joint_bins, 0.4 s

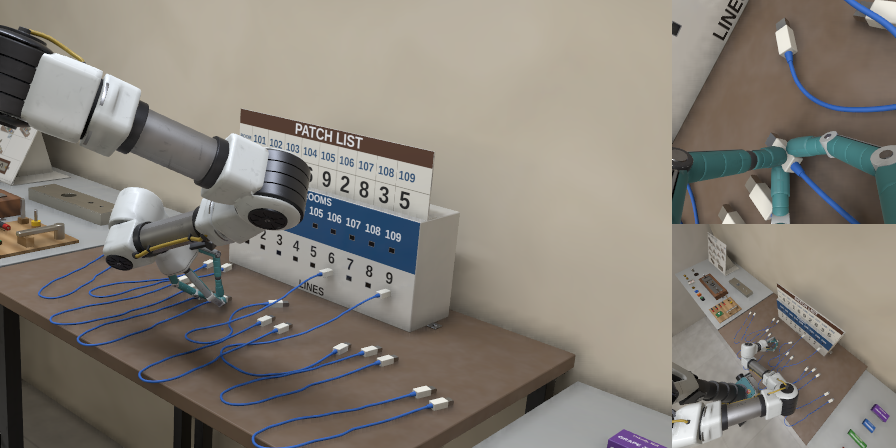R joints 67 29 -120 116 5 -78 -68, 548 -13 15, 70 5 -71, -71 -5 -71, 5, tips 0 -4 195, 11 3 198, -11 3 198. Torso joints 453. Base. Camera -512 -1253 646, 72 64 -28, 68 -73 7

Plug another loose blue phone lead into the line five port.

137 133 134 141 137 121 123 29 128 127 128 127 129 128 129 129 127 128 128 128 128
